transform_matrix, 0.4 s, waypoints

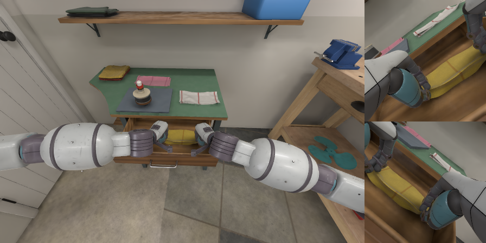R 664 -73 676, 22 5 -97, 96 19 22, 0, tips 22 52 151, 30 68 154, 7 66 152. L 674 115 674, 23 -2 -97, -97 11 -23, 0, tips 22 -50 152, 29 -70 154, 6 -67 153. Base. Head 2 46. Camera 256 3 1239, 69 2 -72, 3 -100 0
right matrix: -0.199 0.955 0.218 0.664 0.980 0.193 0.046 -0.073 0.002 0.223 -0.975 0.676; gripper: 0.000; thumb: 0.022 0.052 0.151; index: 0.030 0.068 0.154; middle: 0.007 0.066 0.152
left matrix: -0.114 -0.968 0.226 0.674 -0.993 0.112 -0.020 0.115 -0.006 -0.226 -0.974 0.674; gripper: 0.000; thumb: 0.022 -0.050 0.152; index: 0.029 -0.070 0.154; middle: 0.006 -0.067 0.153
base: 0.000 0.000 0.000
head: 0.035 0.802

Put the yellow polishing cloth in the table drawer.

right matrix: -0.199 0.959 0.203 0.653 0.980 0.195 0.038 -0.073 -0.003 0.206 -0.979 0.670; thumb: 0.024 0.068 0.145; index: 0.030 0.056 0.149; middle: 0.007 0.064 0.151
left matrix: -0.114 -0.971 0.212 0.663 -0.993 0.112 -0.020 0.115 -0.005 -0.213 -0.977 0.668; thumb: 0.024 -0.069 0.145; index: 0.029 -0.054 0.148; middle: 0.006 -0.064 0.151
